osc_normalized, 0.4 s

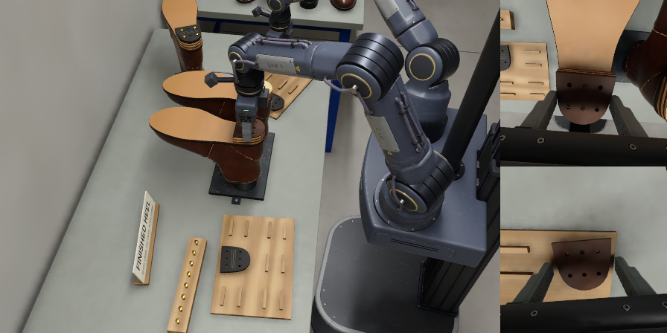R 525 -437 29, 0 0 -100, -21 -98 0, 82. L 471 100 244, 0 0 -100, 13 -99 0, 70. Base. Camera 211 971 1189, 18 -61 -77, -96 -27 -1

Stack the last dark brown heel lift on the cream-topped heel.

[0.004, 0.002, -0.010, 0.000, 0.000, 0.000, -0.49, 0.000, 0.000, -0.006, 0.000, 0.000, 0.000, -0.09, 0.000, 0.000, 0.000]
